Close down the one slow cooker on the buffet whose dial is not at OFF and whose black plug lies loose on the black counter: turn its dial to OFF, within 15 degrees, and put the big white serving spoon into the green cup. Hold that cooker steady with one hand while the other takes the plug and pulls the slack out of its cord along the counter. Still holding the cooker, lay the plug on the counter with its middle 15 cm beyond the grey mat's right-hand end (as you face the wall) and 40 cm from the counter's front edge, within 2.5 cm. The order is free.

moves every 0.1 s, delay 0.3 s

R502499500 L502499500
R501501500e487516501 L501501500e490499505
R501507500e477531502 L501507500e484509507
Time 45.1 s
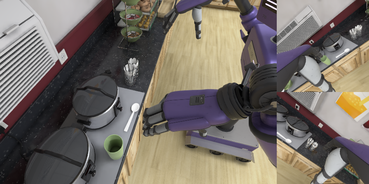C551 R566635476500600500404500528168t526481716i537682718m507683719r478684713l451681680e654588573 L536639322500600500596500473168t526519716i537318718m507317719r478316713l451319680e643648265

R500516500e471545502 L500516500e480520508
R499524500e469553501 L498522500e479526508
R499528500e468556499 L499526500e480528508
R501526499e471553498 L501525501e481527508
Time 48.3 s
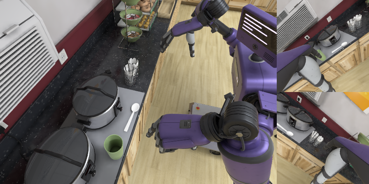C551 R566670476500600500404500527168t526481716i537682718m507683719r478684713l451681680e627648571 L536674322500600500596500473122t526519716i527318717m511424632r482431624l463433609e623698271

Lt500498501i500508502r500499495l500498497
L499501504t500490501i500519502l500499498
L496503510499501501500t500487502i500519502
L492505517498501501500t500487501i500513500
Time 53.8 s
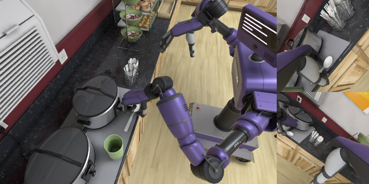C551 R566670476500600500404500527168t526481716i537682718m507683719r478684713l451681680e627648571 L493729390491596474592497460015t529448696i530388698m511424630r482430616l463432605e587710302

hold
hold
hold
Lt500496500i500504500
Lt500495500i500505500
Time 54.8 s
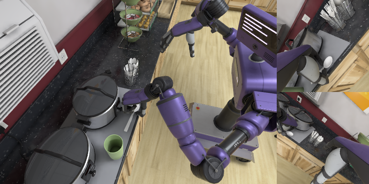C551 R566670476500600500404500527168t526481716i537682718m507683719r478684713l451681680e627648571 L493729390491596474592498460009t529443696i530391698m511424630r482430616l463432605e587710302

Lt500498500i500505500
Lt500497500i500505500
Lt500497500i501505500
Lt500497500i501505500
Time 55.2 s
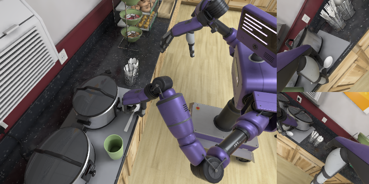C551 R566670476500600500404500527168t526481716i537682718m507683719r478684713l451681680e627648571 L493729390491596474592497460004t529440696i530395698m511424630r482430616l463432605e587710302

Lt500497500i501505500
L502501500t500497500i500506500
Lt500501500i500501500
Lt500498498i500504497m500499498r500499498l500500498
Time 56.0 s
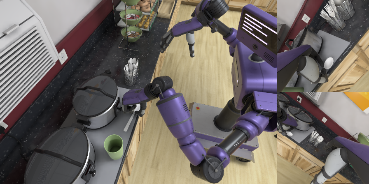C551 R566670476500600500404500527168t526481716i537682718m507683719r478684713l451681680e627648571 L493730390491596474592497460000t529437695i531401698m511424629r482430615l462432603e587710302

Lm500500498l500500499
hold
L501498500
L502494500
L503490499r500500499l501500499
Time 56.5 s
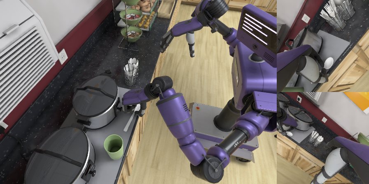C551 R566670476500600500404500527168t526481716i537682718m507683719r478684713l451681680e627648571 L493729390491596474592497460000t529437696i532401698m511424623r482429610l462430600e587710302

L503486499m500500498r500500498l501500498
L502484500t500497499i500504499m500499496r500499495l501499496
L502485500t500497499i500503499m500500495r500499495l501499496
L502488499t499499501i499500502m499500509r500501508l501502507
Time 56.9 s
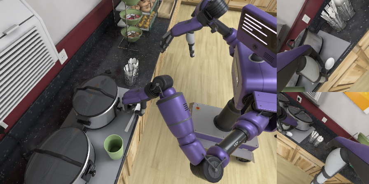C551 R566670476500600500404500527168t526481716i537682718m507683719r478684713l451681680e627648571 L493727390492596473592497460000t530434695i532404697m511424623r483429610l462431599e587709302

Lt500498501i500502502
Lt500497501
Lt500496501
L501499499501500500500t500502500i500499499
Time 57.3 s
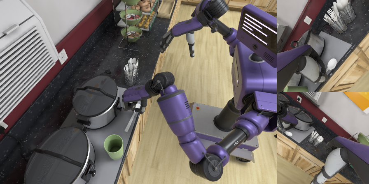C551 R566670476500600500404500527168t526481716i537682718m507683719r478684713l451681680e627648571 L494721390491596474592497460000t529432695i532406698m511425624r483430611l463432600e586707303

L501499498504500499500t500506500i499495499
L501499497507500497500t499512501i498489499
L500501496511499495500t500512500i499486500
L499501495513499494500m499500500
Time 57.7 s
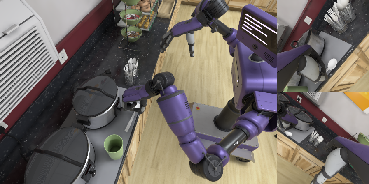C551 R566670476500600500404500527168t526481716i537682718m507683719r478684713l451681680e627648571 L494722390492596475592497460000t530431696i532406698m511424629r483430616l463432604e586707303

L499501495513499495500
L500502497511499496500
L501508498506499498500
L500514499
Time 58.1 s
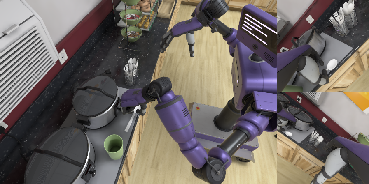C551 R566670476500600500404500527168t526481716i537682718m507683719r478684713l451681680e627648571 L494722389499600490591497460010t529444696i531392698m510424630r483430616l463432604e589709300

L499517499
L499514499m500499502
L499509499m501499503
L499506500501500498500m501498503
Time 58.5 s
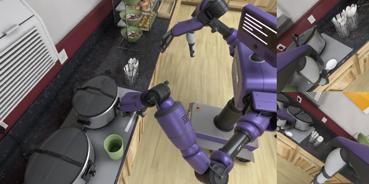C551 R566670476500600500404500527168t526481716i537682718m507683719r478684713l451681680e627648571 L494726389501600498592498460010t529444696i531391698m510425629r483430616l463432604e592712296

L499504500
Li499500500m501498502
Lm501498502
Lm501497502
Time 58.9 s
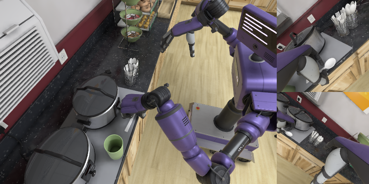C551 R566670476500600500404500527168t526481716i537682718m507683719r478684713l451681680e627648571 L494730389500600499592500460010t529444696i531391698m511425629r483430616l463432604e594714294

Lm500497503
L498501499
hold
Lm499498503
L498502499
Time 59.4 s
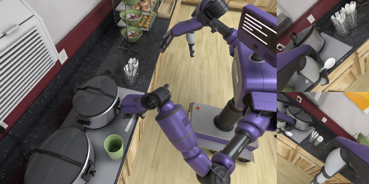C551 R566670476500600500404500527168t526481716i537682718m507683719r478684713l451681680e627648571 L494730389500600499592500460010t529444696i530391698m512424629r483430616l463432604e594715294

hold
Lt500495500i500505500m499499501
Lm499499500
Li500505500
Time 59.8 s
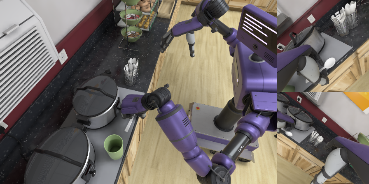C551 R566670476500600500404500527168t526481716i537682718m507683719r478684713l451681680e627648571 L494730389500600500592500460010t529444696i530391698m511424630r483430616l463432604e595715293

Lt500498500i501505500m500499501
Lt500498500i501505500m500499501
Li501505500
Lt500497500i500505500
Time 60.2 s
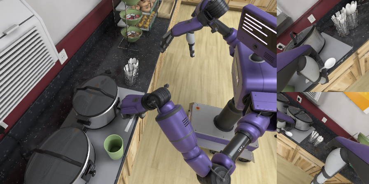C551 R566670476500600500404500527168t526481716i537682718m507683719r478684713l451681680e627648571 L494730389500600500592500461004t530440696i530395698m511425629r483430616l463432604e594715294

Lt500497500i500505500
Lt500501500i500501500
Lt500497498i500504498m500499500r500500499l500499499
Lt501492496i502509495m500499496r500500495l501499496
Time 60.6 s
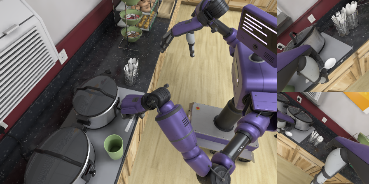C551 R566670476500600500404500527168t526481716i537682718m507683719r478684713l451681680e627648571 L494730389500600500592500460000t530438696i531399698m511425628r483430616l463432604e594715294

Lt501486494i502514493m500500494l501499495
Lm500500494r500500495l501499495
Li502514494m500500494r500500495l501499496
Lt502486495m500500495r500499495l501499496
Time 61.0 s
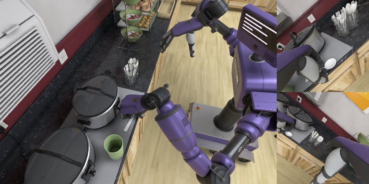C551 R566670476500600500404500527168t526481716i537682718m507683719r478684713l451681680e627648571 L494730389501600500592499460000t530437695i532401698m511424626r483430613l463431602e594715294

Lm500500495r500499495l501499496
Lt502486494m500500495r500499495l500499496
L502497500m500500495r499499495l500499496
L503491499m500499496r499499495l500499496
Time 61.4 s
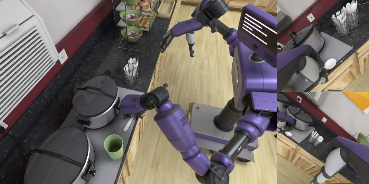C551 R566670476500600500404500527168t526481716i537682718m507683719r478684713l451681680e627648571 L494730389502600500592498460000t529437696i531401698m511424619r483429607l463430597e593715295

L503484499t502488495i502511494m500498497l500499497
L503478498501500500500t502493497i501507497m500498497r500498497l500499497
L502472496504499499500t502494497i501506497m500498498l500498498
L500463492507498497500r499497499
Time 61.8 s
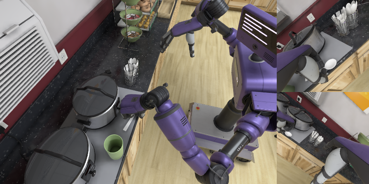C551 R566670476500600500404500527168t526481716i537682718m507683719r478684713l451681680e627648571 L494729389503600499592497460000t529437696i531401698m511424613r483428601l462429592e593714295

L498454489510498497500t501493497i501507497r499497499
L498448488512498497500t501491497i502508496e491486510
R502499500 L498448486513497496500t501490496i502510495
L495450482514496496500t501488495i502511494
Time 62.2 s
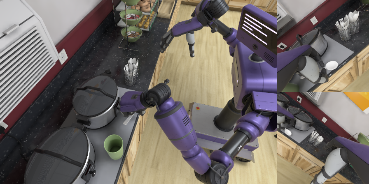C551 R566670476500600500404500527168t526481716i537682718m507683719r478684713l451681680e627648571 L494717387504600505592498462000t530437695i531401698m511422610r483427598l461427589e592711297

L493454478515494497500t501487495i502513493
L492461474516493497500t501486495i502514493
L491468472516492498500
L489475471516491498500
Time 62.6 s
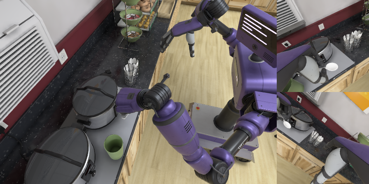C551 R566670476500600500404500527168t526481716i537682718m507683719r478684713l451681680e627648571 L492692381511595528594500466000t530437695i531401698m511422610r482425598l461426589e590703298

L489479470516491498500t502486494e505504494
L489480469516491497500e505504495
L490480469516491498500e504504495
L490482471516491498500
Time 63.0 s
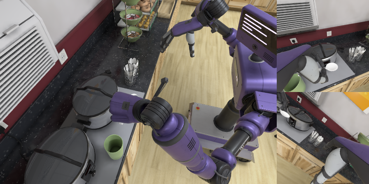C551 R566670476500600500404500527168t526481716i537682718m507683719r478684713l451681680e627648571 L488677371510585552597502477000t529437696i531401698m511422610r482425598l461426589e594703294

L490484471516491498500
L490486470516491498500
L491487471516491499500
L492489471516491500500
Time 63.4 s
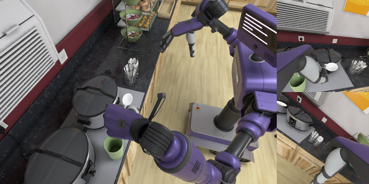C551 R566670476500600500404500527168t526481716i537682718m507683719r478684713l451681680e627648571 L483669360507571570599502488000t529437696i531401698m511422610r482425598l461426589e597704291

L494493471517492500500
L495496471517493501500
L494499472517493501500e517520488
L495500473517493501500e521515485
